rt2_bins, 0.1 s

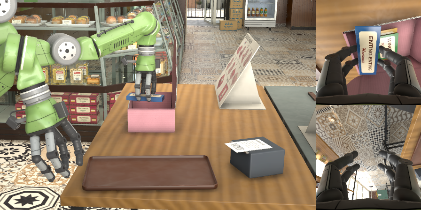R 509 -238 161, 35 0 -94, 0 100 1, 48, tips 18 -31 147, 18 32 146, -18 32 146, -18 -31 147. L 446 540 121, -1 -1 -100, -7 100 -1, 44, tips 19 29 146, 18 -31 146, -18 -31 146, -18 30 146. Base. Camera 964 -1129 571, -26 93 -27, 96 27 0

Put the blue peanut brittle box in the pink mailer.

0 128 128 128 128 128 128 159 128 128 128 128 128 128 128 128 128 128 128 128 127 146 128 129 127 142 196 128 128 128 128 128 128 128 128 128 128 128 128 128 128 128
